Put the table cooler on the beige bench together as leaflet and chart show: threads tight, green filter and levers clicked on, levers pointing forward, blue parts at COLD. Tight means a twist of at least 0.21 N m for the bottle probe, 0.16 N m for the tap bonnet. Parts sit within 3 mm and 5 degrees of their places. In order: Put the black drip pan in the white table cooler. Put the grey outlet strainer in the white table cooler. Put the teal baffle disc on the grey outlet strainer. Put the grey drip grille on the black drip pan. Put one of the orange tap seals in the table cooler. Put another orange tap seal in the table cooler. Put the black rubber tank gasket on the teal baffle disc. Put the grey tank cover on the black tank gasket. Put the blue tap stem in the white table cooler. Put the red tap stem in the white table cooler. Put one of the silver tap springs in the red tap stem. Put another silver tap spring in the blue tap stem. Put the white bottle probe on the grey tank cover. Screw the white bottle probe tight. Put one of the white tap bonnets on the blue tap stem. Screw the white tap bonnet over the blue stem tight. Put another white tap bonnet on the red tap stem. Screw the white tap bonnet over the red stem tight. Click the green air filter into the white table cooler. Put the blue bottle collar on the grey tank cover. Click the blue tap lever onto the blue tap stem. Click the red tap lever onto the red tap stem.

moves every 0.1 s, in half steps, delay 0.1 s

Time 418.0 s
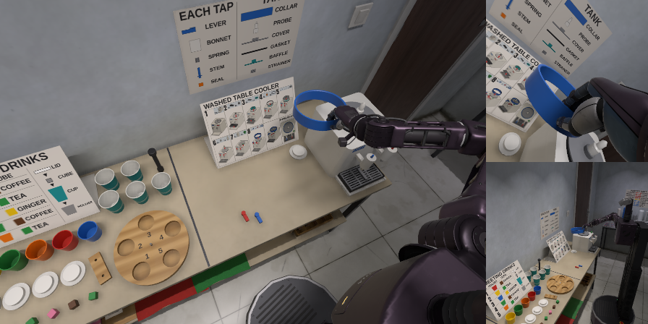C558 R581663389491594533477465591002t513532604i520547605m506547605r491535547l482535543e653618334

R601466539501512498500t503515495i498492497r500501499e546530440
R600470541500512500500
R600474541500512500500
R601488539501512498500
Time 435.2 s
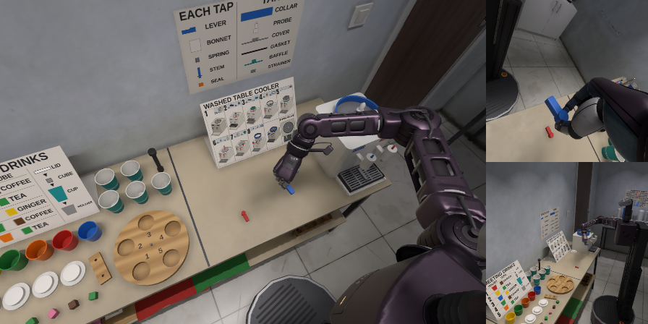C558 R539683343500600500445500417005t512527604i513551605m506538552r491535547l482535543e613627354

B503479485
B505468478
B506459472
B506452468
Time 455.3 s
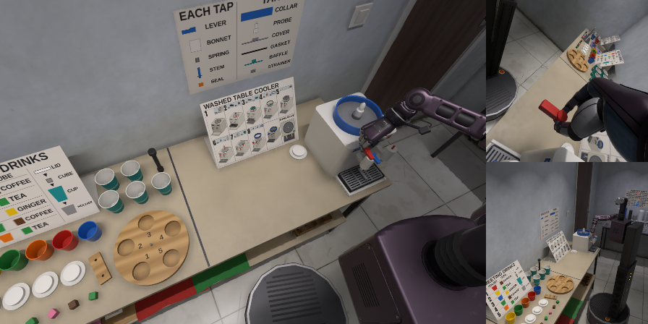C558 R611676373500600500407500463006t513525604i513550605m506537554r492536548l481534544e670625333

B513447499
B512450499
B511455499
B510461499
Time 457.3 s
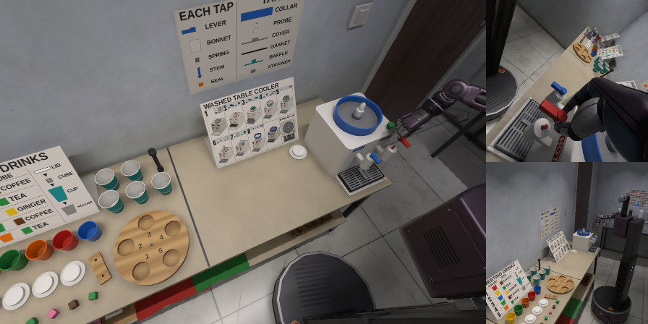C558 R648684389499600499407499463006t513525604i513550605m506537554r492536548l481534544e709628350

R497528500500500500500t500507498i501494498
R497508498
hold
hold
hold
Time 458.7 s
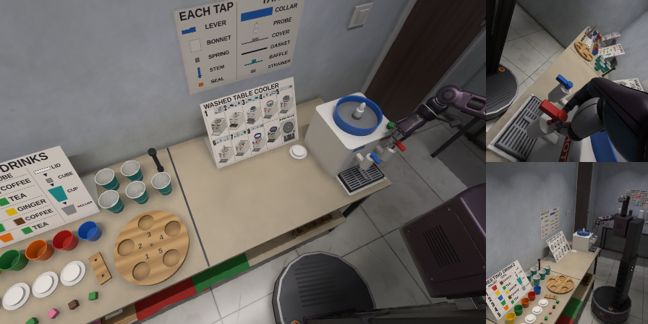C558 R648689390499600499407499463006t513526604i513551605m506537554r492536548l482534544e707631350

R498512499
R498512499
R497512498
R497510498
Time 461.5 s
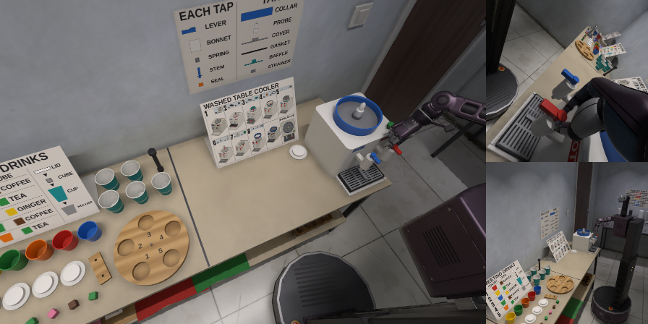C558 R648695390498600498407498463006t513525604i513550605m505538554r491535548l481534544e706635350

R498498499500498500500t501512497i502489496r500501499l500501499
R498500499500496500500t501513496i502487495m500500499
R497502498500496500500t501514496i502486495
Rt501512497i502489496e498496503
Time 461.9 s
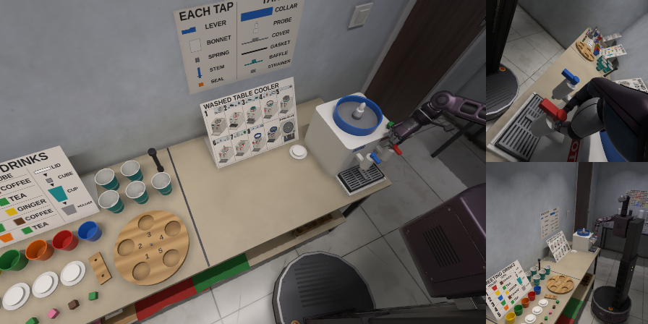C558 R648696390498600498408497461005t513526604i513549605m505538553r491536547l481535543e706635351

R500500497t500507498i501493498
Rt500505498i501494498m500500501
Rl501499501
Ri501494498r500499501
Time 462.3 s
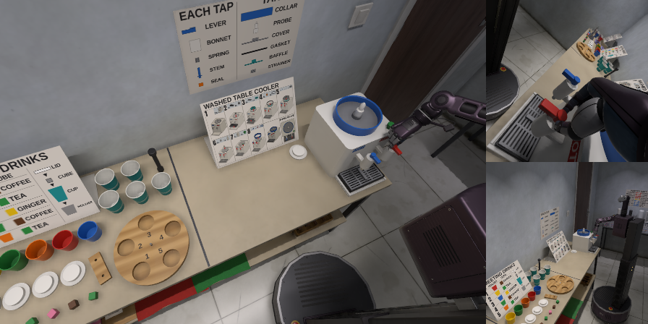C558 R648696390498600498408498461006t513526604i513550605m505538553r491536547l481535543e705634351

Rt500505499i500496499
Rt500502500i500499500r500501500l500501500
Rt500499500i500501500r500501499l500501499
Rt500497500i500503500
Rt500495500i500505500
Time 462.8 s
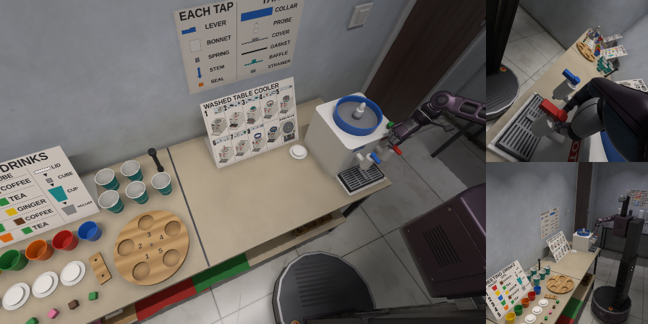C558 R648696390498600498408498461008t513524604i513551606m505538554r491536548l481535543e705634351

Rt500493500i500509500m500500502r500498503l500500502
Rt500497500i500506500m500499506r500500503l500498504
Rm500500504r500500504l500499503
Rm500500505r500499502l501499504
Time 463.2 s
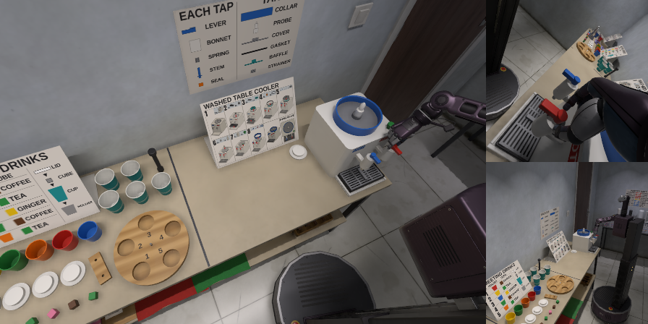C558 R648696390498600498408498461017t513519604i513559606m505537558r491535550l481534546e705634351

Rm500499503r500500503l501499503
Rm500499503r500500502
Rr500500502l500500501
Rl500500501
hold
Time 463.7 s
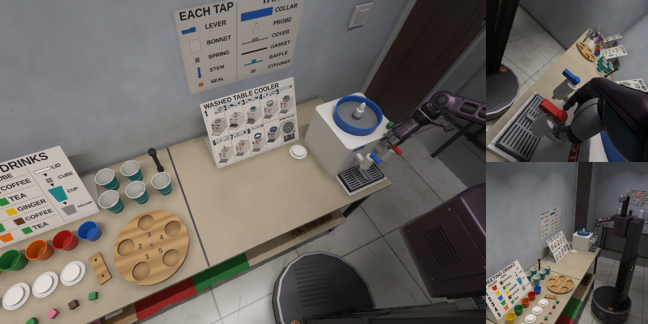C558 R648696390498600498408498461016t513519604i513560606m505536562r492535554l482533549e705634351

R498490499t500491501i500508500r500499501
R498474499
R498446496t500493500
R498418493r500500501
R502412471
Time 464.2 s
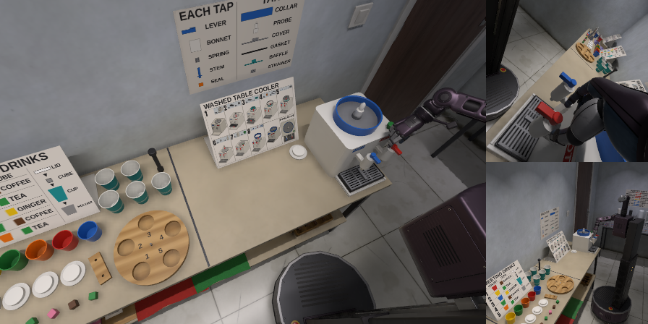C558 R648691390498600498408498461028t513511605i513567606m505536562r492534555l482533550e707632351

R507426435e545464461
R512448406e557468442
R514464393
R511478410
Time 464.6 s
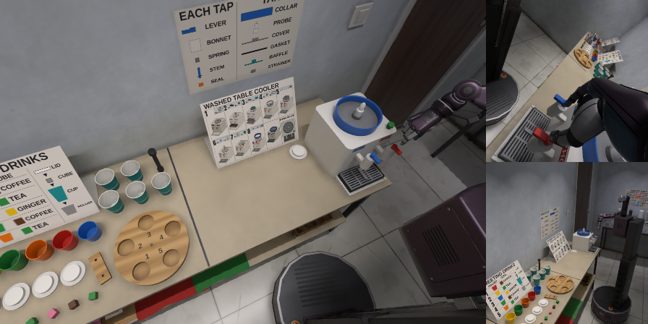C558 R649676379498600499408498461029t513511604i513568606m505536562r492534556l482533550e715625343

R504490452
R498498486
hold
hold
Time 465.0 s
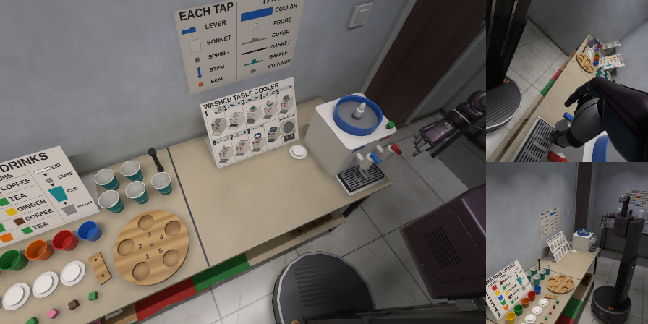C558 R651673367498600499408498461029t513511604i513568606m505536562r492534556l482533550e720623336

hold
hold
hold
hold
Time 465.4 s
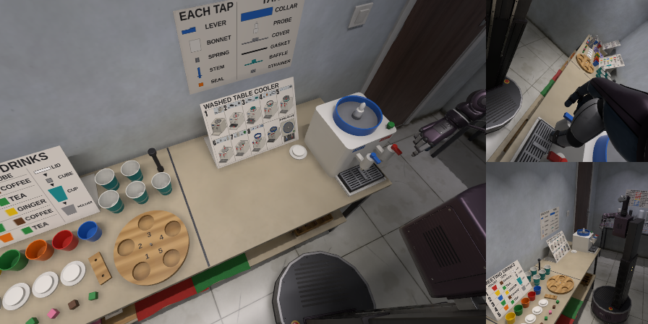C558 R651673367498600498408498461029t513511604i513568606m505536562r492534556l482533550e720623336

hold
hold
hold
hold
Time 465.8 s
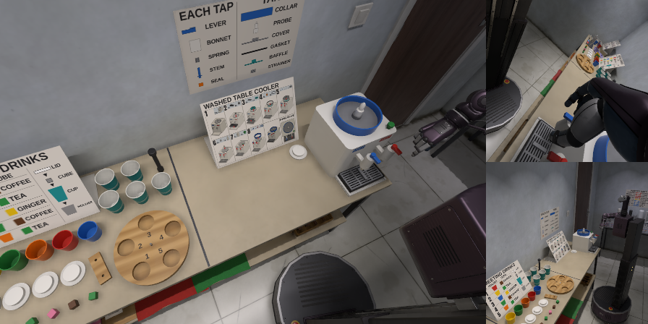C558 R651673367498600498408498461029t513511604i513568606m505536562r492534556l482533550e720623336

hold
hold
hold
hold
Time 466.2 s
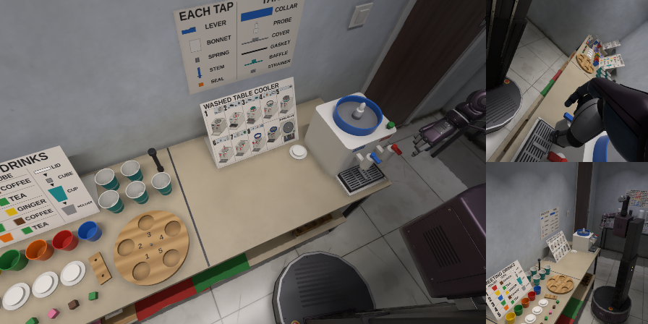C558 R651673367498600498408498461029t513511604i513568606m505536562r492534556l482533550e720623336

done
